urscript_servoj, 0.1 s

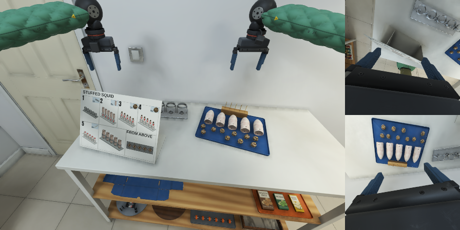R joints 104 51 -91 94 -81 98 -137, 825 -334 367, 0 0 -100, 0 100 0, 110. L joints 105 50 -92 97 -80 98 -133, 806 298 374, 0 0 -100, 0 -100 0, 110. Torso joints 727. Base. Camera 151 -1 637, 77 0 -63, 0 -100 0
servoj([1.8096, 0.8970, -1.5941, 1.6370, -1.4155, 1.7187, -2.3916]) # right
rq_move(0) # right
servoj([1.8346, 0.8802, -1.6084, 1.6947, -1.3894, 1.7091, -2.3179]) # left
rq_move(0) # left
set_torso([0.727])
set_base([0.000, 0.000, 0.0000])

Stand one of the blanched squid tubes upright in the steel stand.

servoj([1.8102, 0.8971, -1.5939, 1.6379, -1.4159, 1.7187, -2.3911]) # right
set_base([0.017, -0.029, 0.1078])
